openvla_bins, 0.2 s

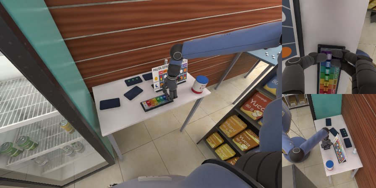R 203 16 879, 1 67 74, 42 67 -61, 10, tips 0 -17 159, 15 16 160, -15 15 160. Base. Camera 686, 0 -67 -74

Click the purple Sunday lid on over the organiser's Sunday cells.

128 128 128 128 128 128 27 128 126 128 128 131 128 128 131 129 128 128 128
